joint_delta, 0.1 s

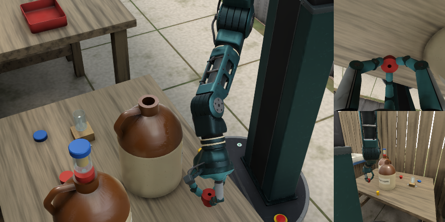R joints -54 2 72 35 -41 123, 259 322 78, 5 6 -100, 1 -100 -6, 33, tips 0 -24 151, 22 13 151, -22 13 151. Torso joints 713. Base. Camera 554 992 1016, -19 -72 -67, -96 27 -1

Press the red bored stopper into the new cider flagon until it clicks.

R529424670523495482485t500535478i459476466m541476467 B500500500
